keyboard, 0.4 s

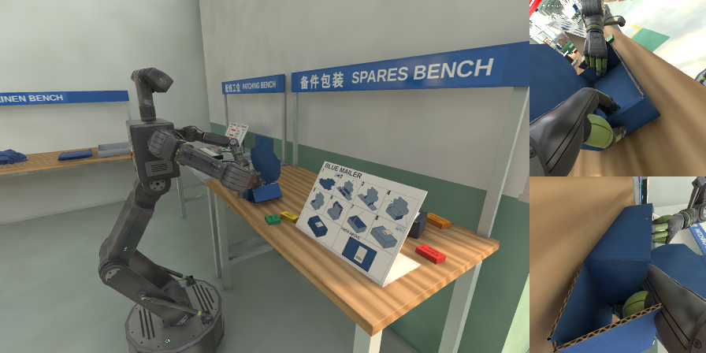R -13 519 1297, 60 71 35, -46 -5 89, 0, tips 14 39 123, 22 51 124, 5 52 124, -10 43 56, -22 42 51. L -158 493 1508, 5 100 -6, -47 7 88, 10, tips 15 -39 124, 23 -64 124, 5 -64 124, -11 -45 58, -22 -42 51. Base. Camera 543, -1 31 95, 100 3 0

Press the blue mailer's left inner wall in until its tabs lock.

L> r2 x10 thumb 0 -1 -1 index 0 2 0 middle 0 1 1
